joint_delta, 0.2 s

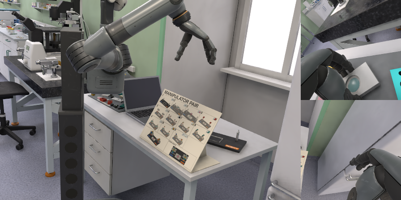R joints 106 142 -73 112 -72 87 -173, 338 -446 533, 0 0 -100, 98 -19 0, 96, tips 17 -13 122, 29 106 123, 6 107 125, -18 107 121. L joints -9 32 47 67 -9 -94 101, 109 769 25, -1 0 -100, 90 -43 -1, 50, tips 16 -15 124, 27 -81 125, 6 -81 124, -13 -41 60. Torso joints 679. Base. Camera -31 -1469 715, 20 93 -31, 98 -19 7

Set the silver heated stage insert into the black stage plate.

Rt500500500i500500500m500500500r500500500 L500500500501500500500486t502486498i499509499m500508499r500499498 B500500500
